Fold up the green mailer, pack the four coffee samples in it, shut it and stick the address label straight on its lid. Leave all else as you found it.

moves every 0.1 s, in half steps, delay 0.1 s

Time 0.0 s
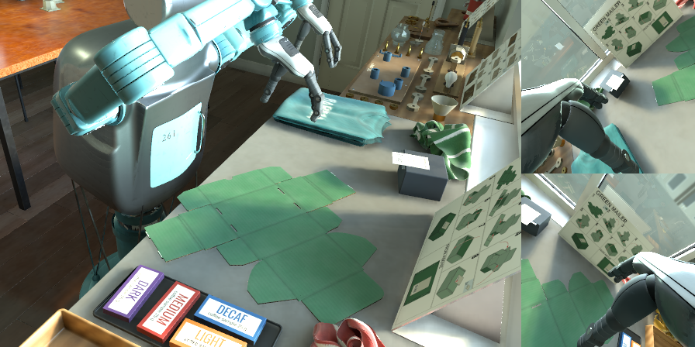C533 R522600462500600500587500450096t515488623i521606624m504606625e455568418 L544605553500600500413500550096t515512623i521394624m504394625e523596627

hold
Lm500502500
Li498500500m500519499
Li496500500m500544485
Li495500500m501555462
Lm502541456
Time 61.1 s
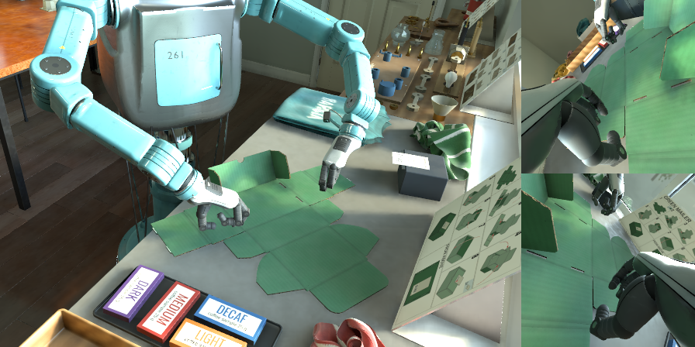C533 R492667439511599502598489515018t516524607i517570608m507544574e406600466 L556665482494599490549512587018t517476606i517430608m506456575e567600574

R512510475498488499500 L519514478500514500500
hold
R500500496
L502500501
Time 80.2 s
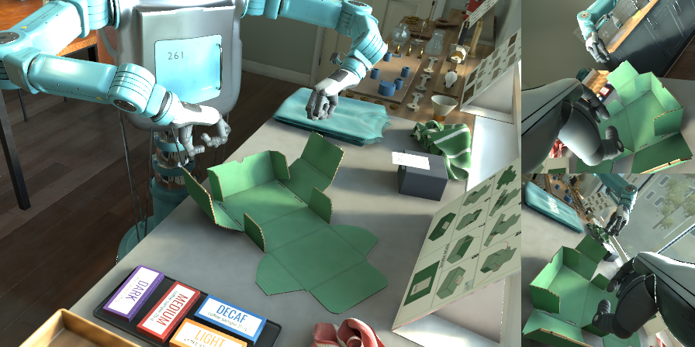C533 R482626456524597510589474537007t518531606i518563608m506543574e384587465 L544626498482597482567526570006t517469606i518438607m506457574e575587593

Lt501518516i499478517m499493527
Lt500533516i502465514m497467545
Lt499533510i502470507m499443541
Lt499524502i502481500m501444523
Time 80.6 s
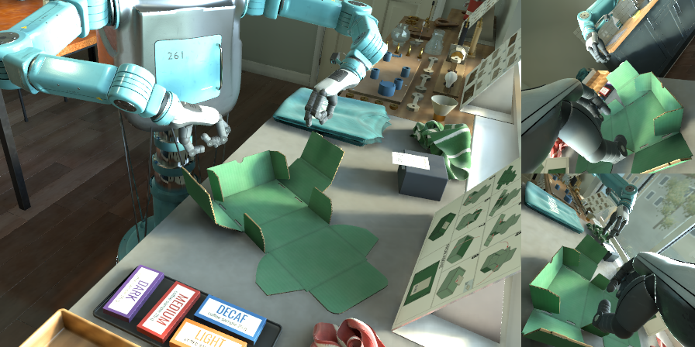C533 R482626456524597510589474537007t517531606i518563608m506543574e384588465 L544626498482597482567526570054t518493624i518407626m505441613e575587593

Lt498512498i503492498m499467505
Lt498506498m499487499
Lt498503499m499496499
hold
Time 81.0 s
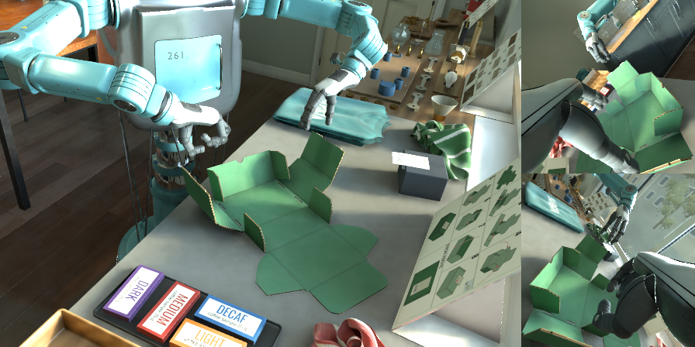C533 R482627456524597510589474537007t517531606i518563608m506543574e384588465 L544626498482597482567526570096t516511623i521398625m504395625e575587593

Rt501498505i499504506m500500505
Rt500486514i498517515m500502520
Rt501473518i500531517m498522542
Rt498464512i502532510m498555545
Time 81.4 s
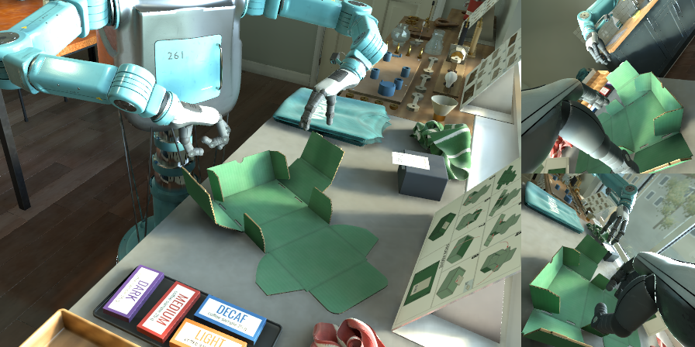C533 R482627456524597510589474537031t518518620i516581624m505546596e384588465 L544626498482597482567526570096t515512623i521399626m504394625e575587593

Rt499471503i505524500m499554529
Rt497483499i504512498m500537509
Rt498493498m500519500
hold
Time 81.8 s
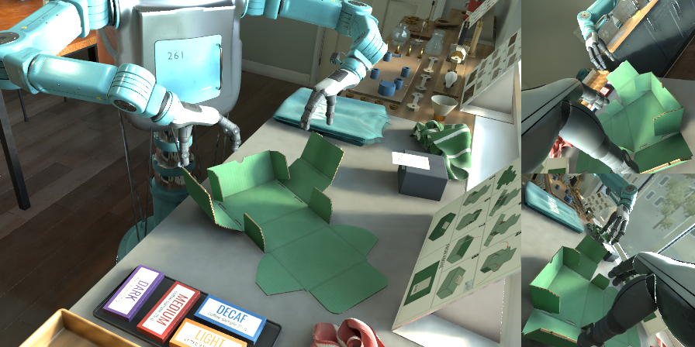C533 R482626456524597510589474537096t515489623i521606624m504601626e384588465 L544626498482597482567526570096t515512623i521399626m504394625e575587593

hold
hold
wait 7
R504514520501522507500 L492504488501500498500t500498501i500500499m500503500
R510526542502542514500 L487508476502502496500t500492501i500506500m500509500
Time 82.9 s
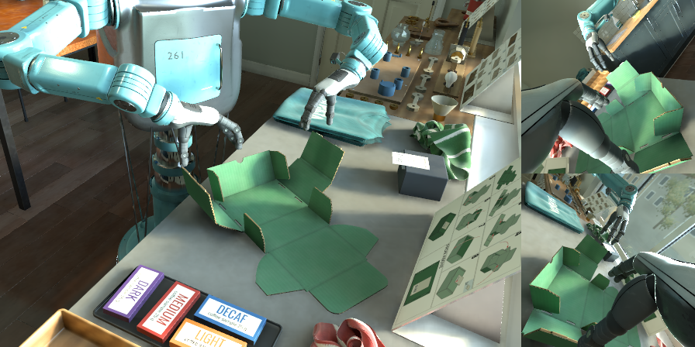C533 R482627456523597510590475535096t515488623i521606624m504607626e383587465 L544627498483597482567525570096t515512623i521399626m504394625e575587592

R511530553502550514500 L486510472501502494500t500489501i500508499m500513500
R511530553503550512500 L493512473501502492500t500488500i500507499m500513500
R512530556503548512500 L497516472501502492500t500488500i500508499m500512500
R513530554504550515500e528510495 L500518471501502494500t500487500i500511500m500512500
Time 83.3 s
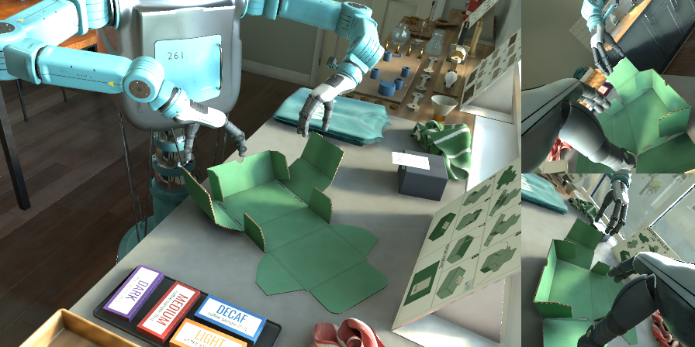C533 R484634467515599504599485500096t515488623i521606624m504607626e382582465 L542629492487598483569521569076t515499624i521408625m504408625e574588585

R514530552504552515500 L501520474501502494500t500486500i500512500m500512500
R514532550502552514500 L503522475502502495500t500488500i500512500m500512500
R514530550500552513500 L504522476501502494500t500489500i500512500m500512500
R514530552500552513500 L505520474501500494500t500491500i500507500m500505500
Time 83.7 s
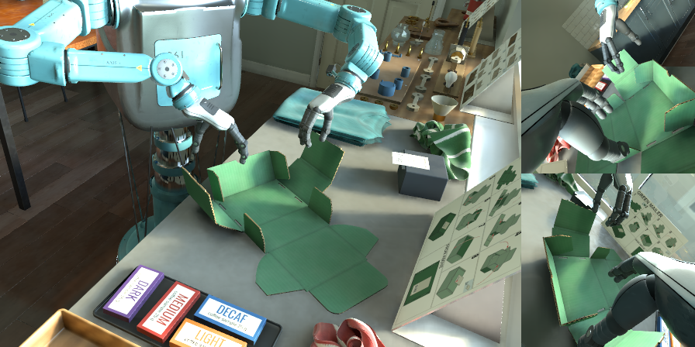C533 R486641478505600503593496464096t515488623i521606624m504607626e393587464 L542634487490598485571517568046t515484624i521423625m504423625e572589578

R514530552502552514500 L507520475501500492500t500497500i500505500m500505500
R513530550503550512500e591522508 L506522476501502492500t500498500i500503500m500503500
R507520532500534509500 L506522476501502494500t500501500i500501500m500500501
L506522476501502494500t500496499i500503499m500501499
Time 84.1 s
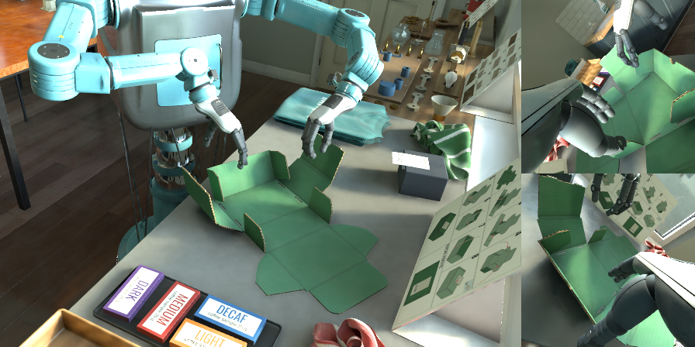C533 R489647489497600504574505433096t515488623i521606624m504607626e410592465 L544638481495599486572513568033t515478624i521430625m504430625e569590572

L506522476501502492500t500499500i500501500m500501500
L506522476501502492500t500497500i500502500
L506522476501502494500t500493499i500505499m500503500
L506522476501502494500t500499500i500499500m500501500
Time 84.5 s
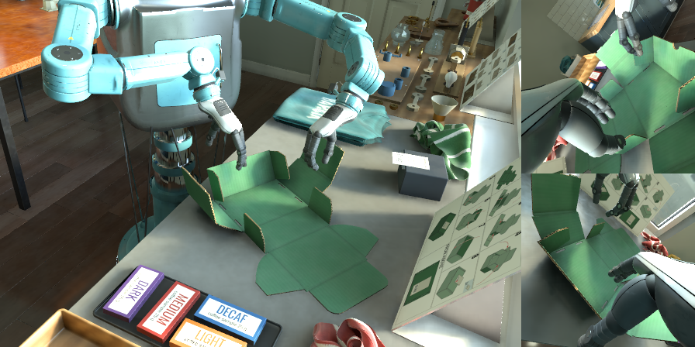C533 R489647489496600503572505431096t515488623i521606624m504607626e411592465 L546643476500599487574509567030t515476624i521432625m504430625e566592566

L506522476501502494500i500498500e483498470
R500500500 L506520476501500494500i500497501m500499500
L507518479501500494500
L506518481502502495500
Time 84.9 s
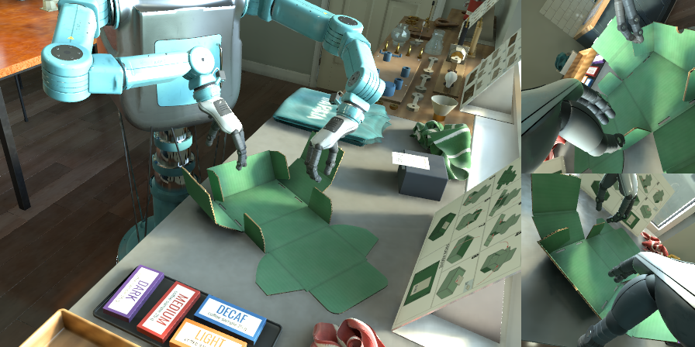C533 R489647489496600503572505431096t515488623i521606624m504607626e411592465 L547647471504599488575505566029t515475624i521431625m504431625e562592561

L506516483502502495500
L502514486
L501508492499500497500
L502502496
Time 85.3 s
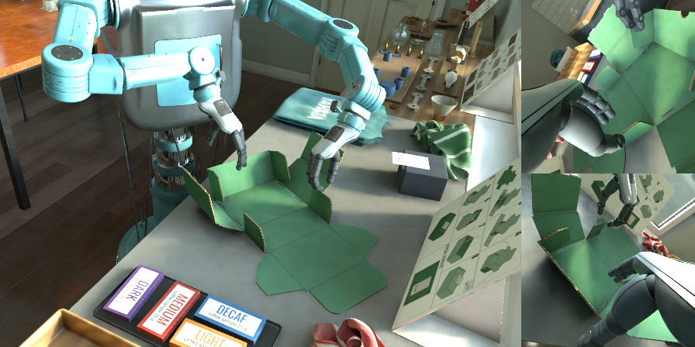C533 R489647489496600503573505431096t515488623i521606624m504607626e411592465 L548651469507599489576502565029t515475624i521431626m504431625e559593557

hold
hold
hold
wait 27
R502538501
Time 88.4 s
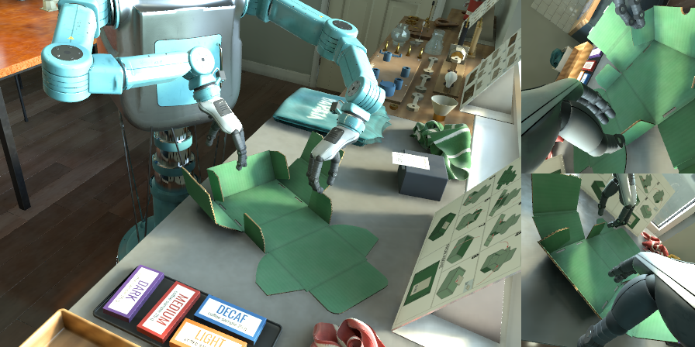C533 R489647489496600503573505431096t515488623i521606624m504607626e411592465 L548651468507599488576502565029t515475624i521431626m504431625e559593557

R502576501503500499500
R500588500
R500576500
R499560502e502528510 L500498500
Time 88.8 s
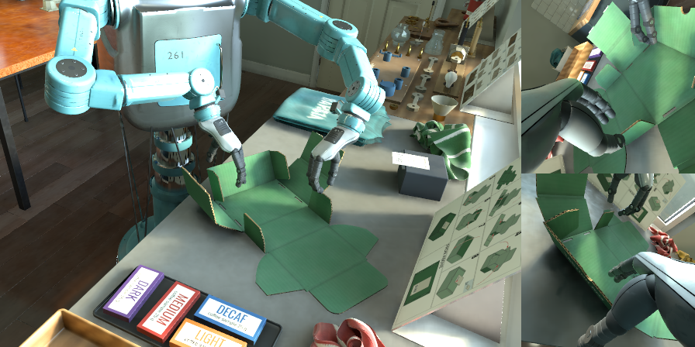C533 R489663489496600505572506431096t515488623i521606624m504607626e410602468 L548651468507599488576502565029t515475624i521431626m504431625e559593557

R499544502
R500532500
R500528500
R499526502
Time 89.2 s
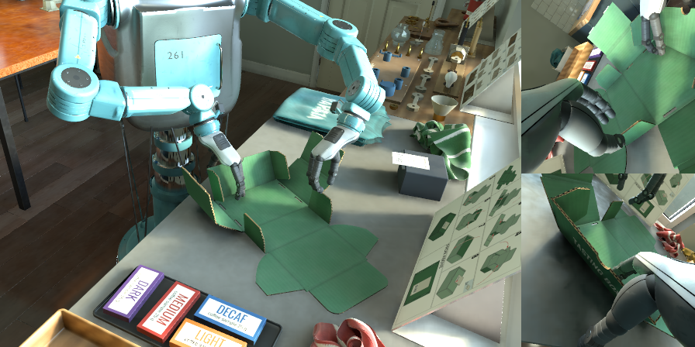C533 R490670489497600504573505431096t515488623i521606624m503605625e410604469 L548651468507599488576502565029t515475624i521431626m504431625e559593557

R497530501t500502501i500498501m501499500 L501504498
R499528497507500508500 L503518497
R500526496512500512500t500504502i500498501m501497502 L503530497
R502522496513500515500i500498500m501498502 L503536497501500498500
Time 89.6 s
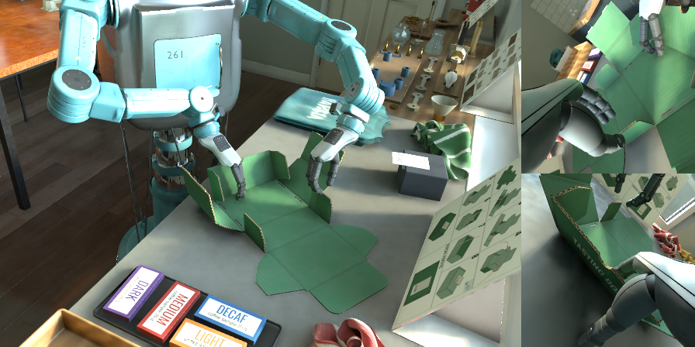C533 R490670489498600502572503431096t515490624i521603625m503602623e410606469 L548654468507599488576502565029t515475624i521431626m504431625e558595556

R501522498515500516500t500504501i500498501m501497503 L504536495
R499522497517498516500t500503501m501498502 L504536495
R499522497517498516500t500507501i500497501m501495502 L502534496
R499524497517500516500t500513502i500494502m501494502 L501522498
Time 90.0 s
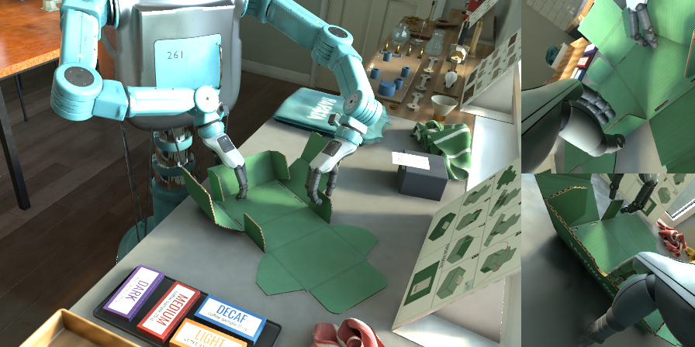C533 R492669487493600507572510432088t515495625i521600626m503597624e412604469 L549661468508599489576501565029t515475624i521431626m504431625e556599555

R501524498517500516500i500494501 Lt500498500i500503500m500502500
R499526497516500518500t500513501i500492501m501494501 Lt500495500i500506500m500505500
R499526497516500518500t500508500 L502502496
R497528497515498520500t501510500i501492501m500496500 L500502496t500496500i500506500m500505500
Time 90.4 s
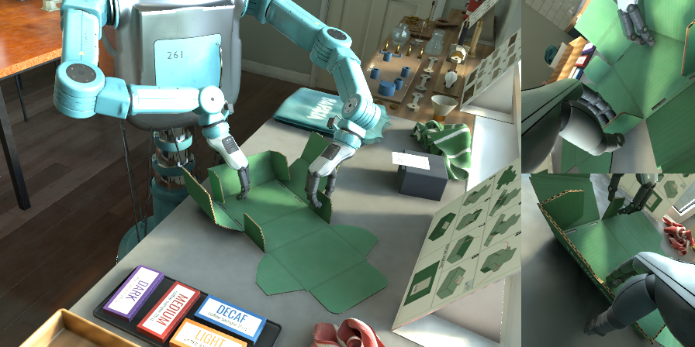C533 R493668486489599512572516432067t515510627i520594627m504590625e414602469 L549662468508599489576501565021t515472624i521436626m504435625e556599555

R496530498515498520500 Lt500497500i500506500m500505500
R496530500515500520500t501507499i501492500m500496500e523496504 L500502496t500497500i500506500m500505500
R496532500515500520500t500505499m500496500 L500502496t500497500i500506500m500505500
R495532502517500521500t500505498i501493499m500495499 Lt500496500i500506500m500505500
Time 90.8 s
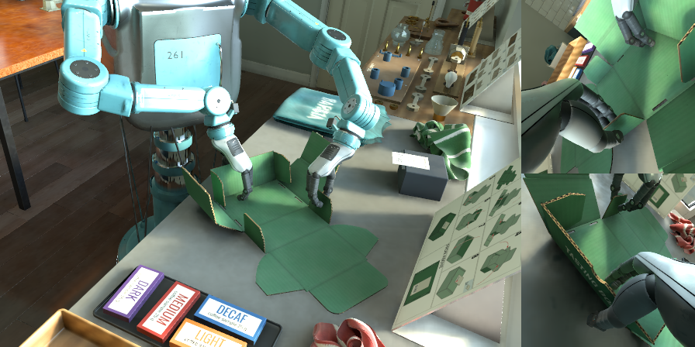C533 R495668485484597517571523433054t516518626i520587627m504586625e417600468 L548662468508599489576501565012t516468624i521442626m504440625e555599554

R492532503517500521500t500506498i501492499m500494499 L499500497t500496500i500506500m500505500
R491532505515498520500t500502499i501494499m500496500 Lt499496500i500506499m500505500
R491532505515498520500t500496500 L501502498t499496500m500505500
R491530505515498520500t499491500i501497500m500500501 Lt500496500m500505500
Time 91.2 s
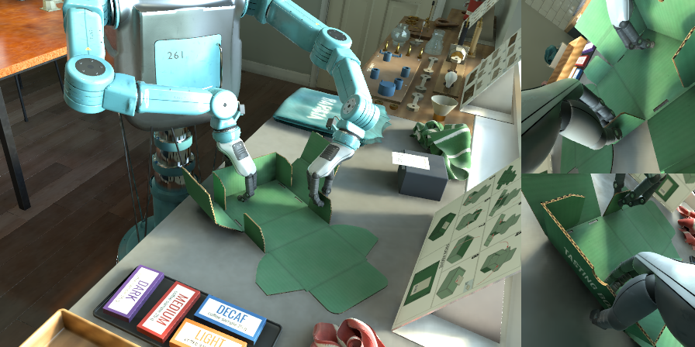C533 R496668483479595523569531435047t516520624i520583625m504581625e420599469 L548662467508599489576501565002t515464624i521449625m504447625e556599554

R490530507513498519500t499491500 Lt500497499i500503499m500501499
Rt500493500 Lt501490496i499507497m500502498
R486530511m500502500 Lt502484494i499511496m500504497
Rt500498500i501500502 Lt502483493i499511495
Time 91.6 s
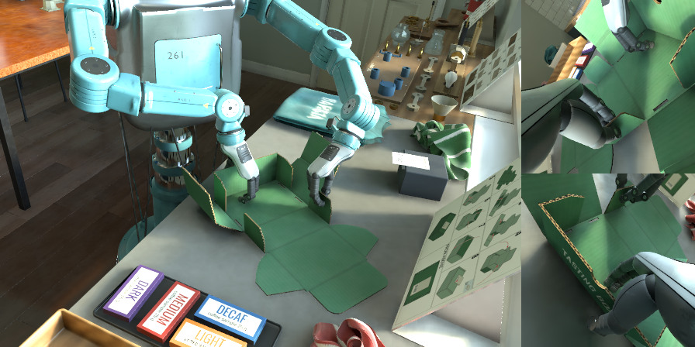C533 R497668483476593526568535436054t515511624i521581624m504580625e421599469 L548662467508599489576501565000t515463624i521450625m504447625e555599554

Rt500499500 L501500498t502483494i499512495m500505497
Ri501501502 L498498499503500499500t502480492i498514494m501506497
Rt500501500m500502501 L486490502516498490500t503475489i497517492m501508496
L472484505527496479500t503474488i498518491
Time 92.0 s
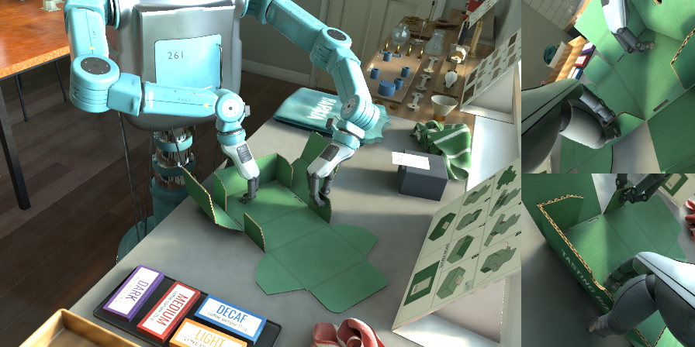C533 R497668483475593526568536436055t515510624i521579625m504581625e421599469 L547662468509599491576499565000t515462624i521450625m504448625e555599554

Rt500502500i501505501 L467482505527496475500i498519491m500508496
Ri501506501 L468484507521496474500t503474488e487454476
Rt500502500i500510501m500505502 L475488511498496471500
Rt501502500i500512501m500507502 L478488514476496467500
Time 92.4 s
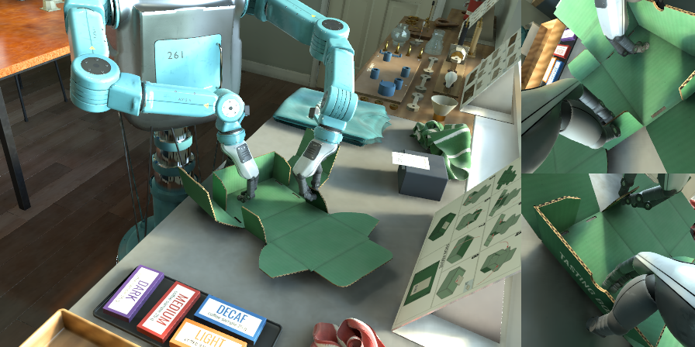C533 R496668483474593526568537437050t515511624i521574625m504577624e422599470 L542659470531595505570473566000t515462624i520450625m504449624e554589550

Rt501503500i500514501 L480492520464498468500e542458539
Ri500516501m500509503 L477498521459500470500e534470535
Ri501517501m500510503 L477502522458502472500
Ri501519501m500511503 L476504524458504472500
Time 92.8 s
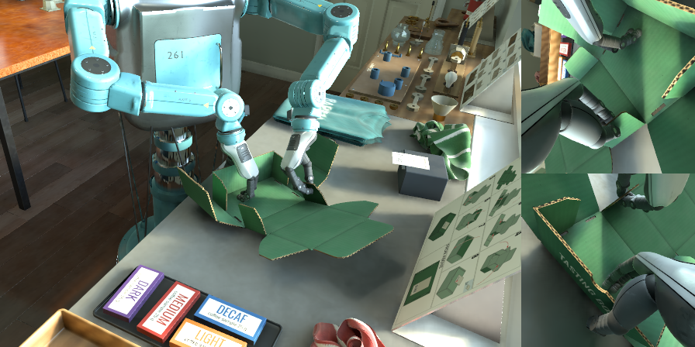C533 R496668484474593526568537437048t515513624i521574625m504577624e422599469 L539659474553582480563477574000t515462624i520450625m504449624e562584558

R489528504505502509500i501520500m500511503 L477506527456502471500
Ri500521500m500512503 L476508529459504479500
Ri500523500m500512503 L480508530474510495500
Ri500524500m500513503 L488508527491510505500
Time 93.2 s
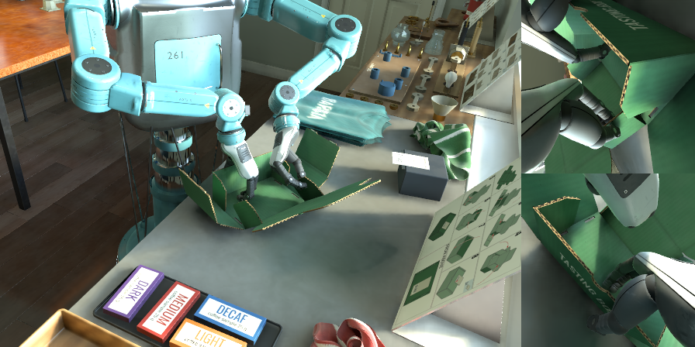C533 R496668484473593527568538437049t515513624i521575625m504579624e422599470 L536659478564566460562488578000t514462624i520450625m504449624e564593564

Ri500525499 L493508515499506506500
Rt500500501i500525499m500513503
Ri500526498
Ri500527498m500513503
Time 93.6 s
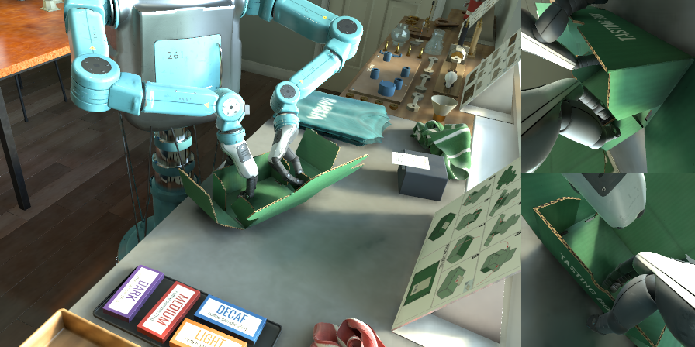C533 R496668484473593527568538437050t515513625i521576626m504580625e422599470 L536659481560566456565491576000t514462624i520450625m504449624e567595569

Ri500528497m500514503 L493508506499498497500t505474488i499520490m501506497
Ri500528497 L491512511494490493500
Ri501529497 L487516518490488493500
Rt499500499i501528497 L487518525491496496500
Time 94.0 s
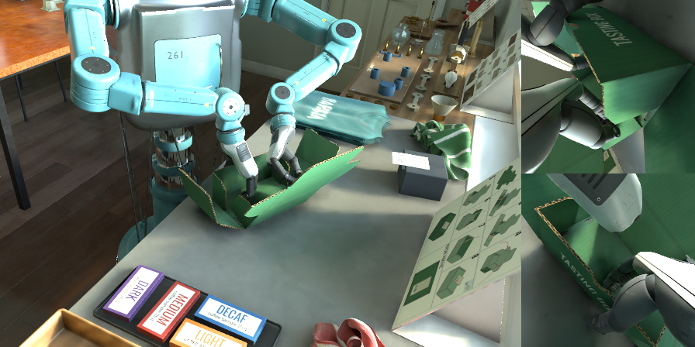C533 R496667484474593527568537437052t515513625i521579625m504580625e422599469 L535660482566561456560493579000t514462624i520450625m504449624e565600569

Ri501528497m500514502 L489518524494502499500e501518516
Ri501529496 Le500506509
Ri501528497m500515502 L496512509500502500500t505473488m500506498
Lm500505498
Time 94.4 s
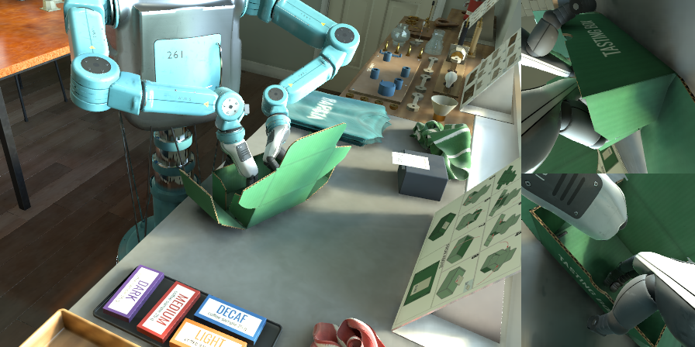C533 R496667484474593527568537437054t515512624i521581625m504581625e422599470 L534661485566558453561495579000t514462624i520450625m504449624e566601571

Rm499514502
Rt501500500i501528497
R493532497505498509500i500506501m500500501
R493532497507494510500t501506500i500499501m500499500
R490532498509492513500t501514499i500493500m500497499 L497510507502502505500
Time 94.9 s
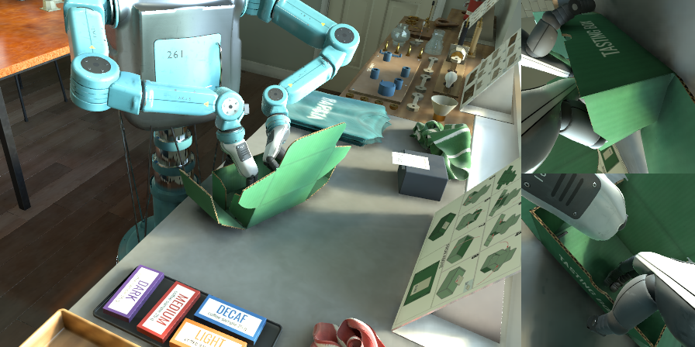C533 R496667484473593526569537438052t515512624i521579625m504579625e422599470 L534661485566558453561495579000t514462624i520450625m504449624e566601571

R486530502509490515500t501521497i500491499m500496499 L499510517503508512500
R484530506509490515500i500492499 L500512524501514516500
Rt500509499i500498500m500500501 L500516524497518516500
Rt499500501i500504501m500504502 L499516522492520514500
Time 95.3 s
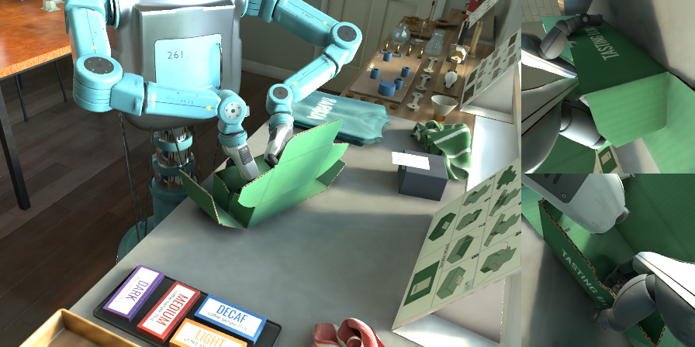C533 R495669484467591527571543443030t517526622i521569624m504572623e423599470 L534662487558563448566501575000t514462624i520450625m504449624e569601578

Rt499496501i500507501m500506502 L500516515490516507500
Rt499495501i500508501m500507502 L499514511491510500500
Rt499495501i500509501 L497514507493504497500
R491518500 L496514505495502498500
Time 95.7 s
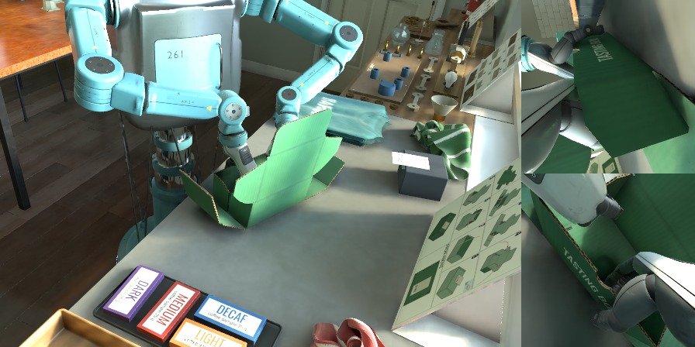C533 R495669484467590527571543444035t516521623i521569624m504572622e423599470 L533662489551561439573508568000t514462624i520451625m504449624e570603583

R490510502t500497501i500511502m500508503 L496514505496502498500
R489500504t500496501i500512502m500509503
R489492504t500495500i500512501m500508502
R489472504498500499500t500496500i500511501m500507502 Lt507473488
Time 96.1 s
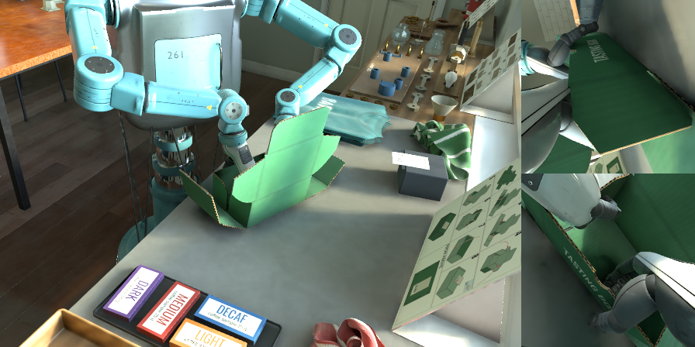C533 R494668485466590528570544444045t515515624i521573625m504577624e423599470 L533663489552558437573508567000t513462624i520451625m504449624e569605585

R490432507491500487500t500497500i500508501m500505501
R491396509484500477500i500502500m500501500e462446476
R488384512480500476500i500499500
R489404510481500478500t500501500
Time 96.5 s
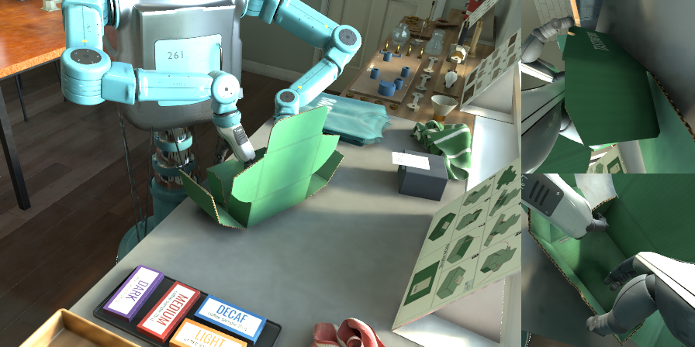C533 R492651486477595520574531441058t515511625i521584625m504583625e415589466 L533663489552557436573509567000t514462624i520451625m504449624e569605585

R495448506t500501500
R499486502499500497500
hold
hold
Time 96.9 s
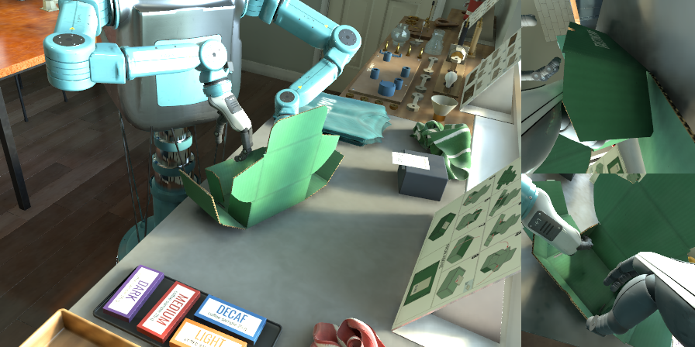C533 R492642487484598513576521439057t515511625i521583626m504583625e413586465 L533663489552557436573509567000t514462624i520451625m504449624e569605585

hold
R495508502498500499500t500498500i500502500m500502500
R491512505497500497500t500492500i500508500m500507500
R489514506497498497500t500487500i500513500m500513500
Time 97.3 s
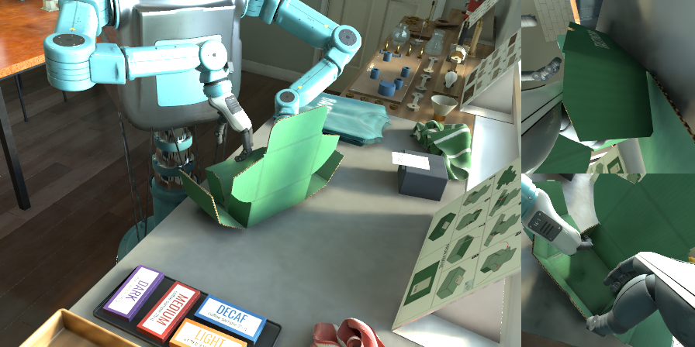C533 R491642487484598513576520439057t515511625i521583626m504583625e413586465 L533663489552557436573509567000t514462624i520451625m504449624e569605585

R489514506497498497500t500486500i500514500m500514500 Lt508473488m501505499
R489514504496498498500
R489518504496498498500
R493546501 Li498521489m500506497
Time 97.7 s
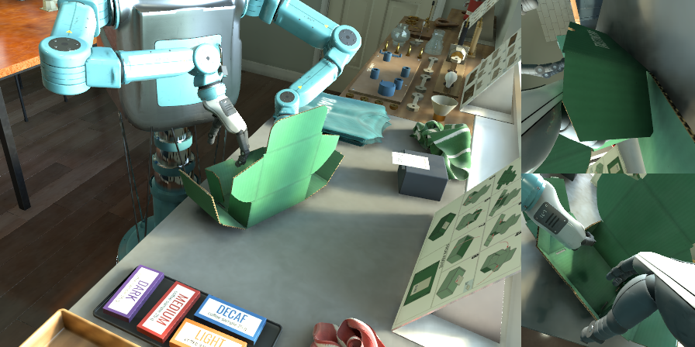C533 R489645488487599510578517439088t515495625i521599626m504598625e410589465 L533663489552557436573509567000t514461624i520450625m505448625e569605585

R497576501e497540507
R500586500e500542509
R500578500e502538510
R500560500e501532507
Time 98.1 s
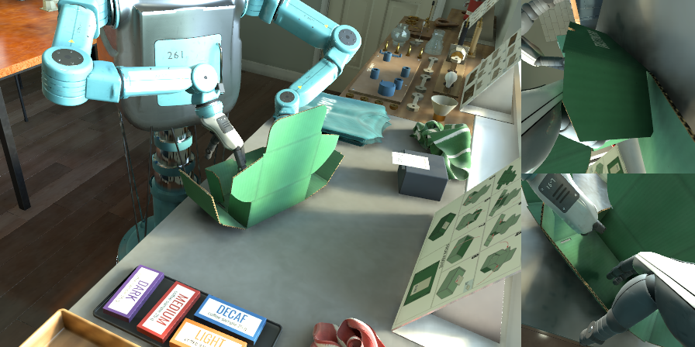C533 R488658489487599510578516440089t515495625i521599626m504599625e410595466 L533663489552557436573509567000t514462624i521450625m504448625e569605585

R500544500e499524506
R500534500e499518506
R500526500e500514504 L501508503505500502500
R498526499e500512504 L502506501518498513500
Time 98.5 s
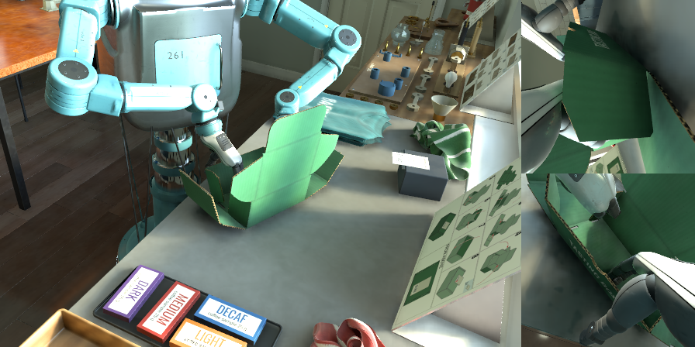C533 R488668489488599509578515439088t515495625i521599626m504597625e410601467 L533663489552557436573509567000t515462624i521450625m504448625e569605585

R497530501 L502504501532498526500
R496530500m500503501 L504502500539502535500
Ri501502499m501505501 L506502501535506540500
Rm501506501 L508500501521510540500
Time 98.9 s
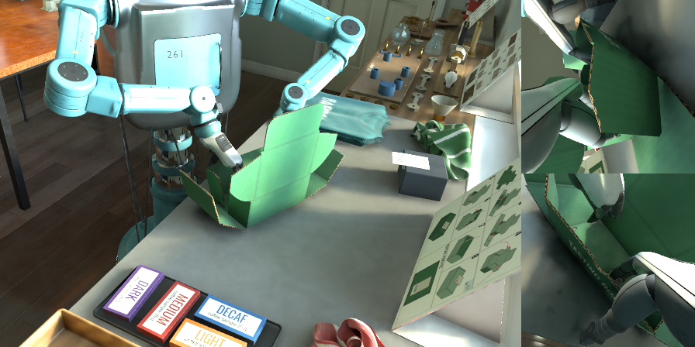C533 R489669488491599507579511439086t515495625i520597626m504595625e409602468 L533663489539577450572508569000t515462624i521450625m504449625e572593580

Ri501503499m501507501 L508502501505514537500
Ri501504499m501508501 L505504502490518531500
R495526502507500510500m501509501 L505506504482518525500
Ri501504499m501510501 L503508503487512514500
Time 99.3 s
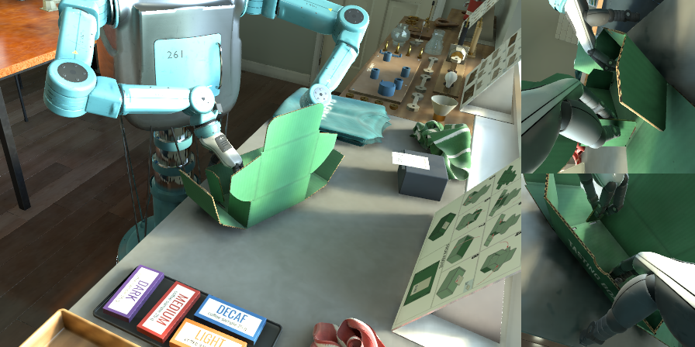C533 R489669488492599506579511439086t515495625i521597625m504595625e409602468 L534663489516584449575523562000t515461624i521450625m504448625e573592583

Lt508474488
Ri501504500m501511502 L498506499499502502500
Rm501512502
Rm501514502
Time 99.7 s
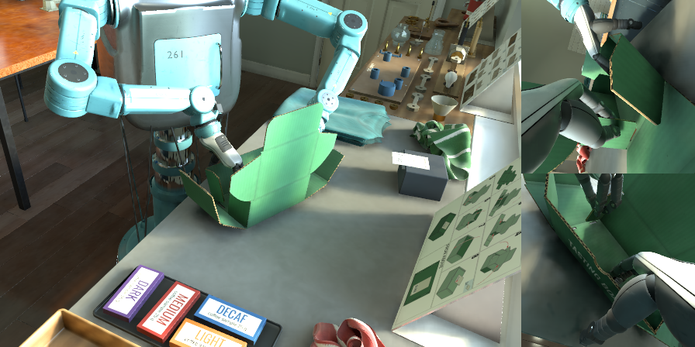C533 R489669488491599506578511439088t515495625i522601625m504594624e410602468 L534663490509582443576531557000t515461624i521450625m504448625e573595587

Ri499498500
Rm501516501
Ri499498500m501516501
Rm501517501
Rm501518500
Rm501519500
Rm501519500
Rm501520500
Rm501521499
R498528499509504509500m501521499 L498504490506498492500t509474488m500507496e496522500
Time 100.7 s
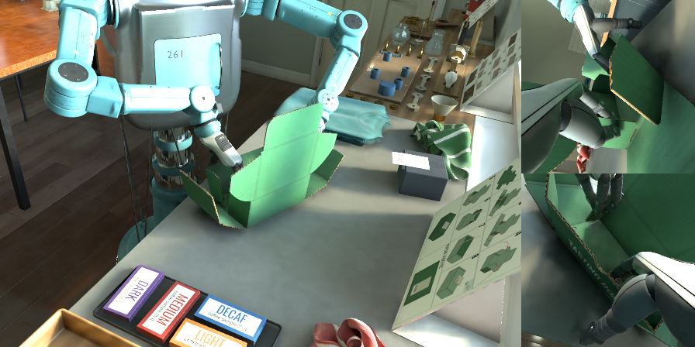C533 R489669488491599506578510439088t515495625i521599625m504596625e410602468 L534663490509582443576531557000t515461624i521450625m504448625e573595587

R501528498509508509500m501521499 L498504481511494481500e490538498
R503528497507510508500m501522499 L499508478520494470500e484542486
R505528498507512508500m501521498 L500510476520496470500e484526468
R505528498509514509500m500519498 L505508474515496472500e485510460
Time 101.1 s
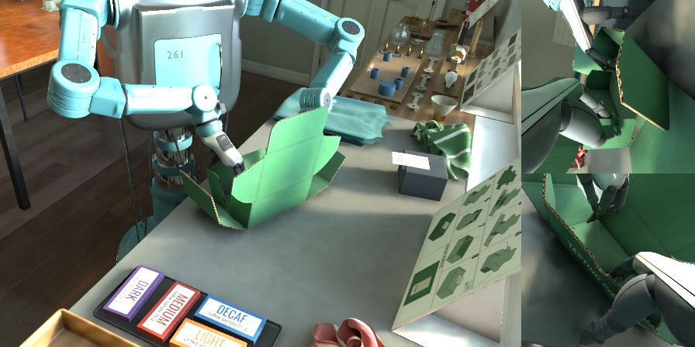C533 R490669488492600506574510434090t515495625i521599625m505600625e411603468 L534663487523584451577515562000t516461624i522450626m504449625e571601586

R504528495508512510500 L508506473516494474500i497523488m501505498
R502528496508508510500m500513499 L510498469522492481500
Rm500510500 L509488465525490489500
Rm500505501 L512484464530490496500
